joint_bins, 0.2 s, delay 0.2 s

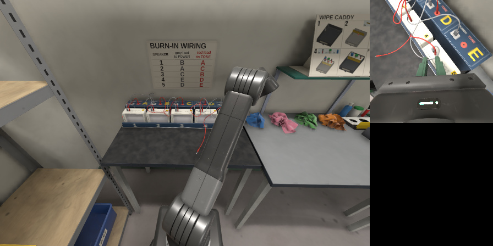R joints 31 52 41 39 89 -94, 674 -259 167, 30 56 -78, 88 -47 0, 19. Torso joints 368. Base. Head 3 38. Camera -81 2 623, 79 4 -62, 5 -100 0

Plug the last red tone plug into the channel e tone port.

119 112 148 107 112 154 45 128 128 128 128 128 128
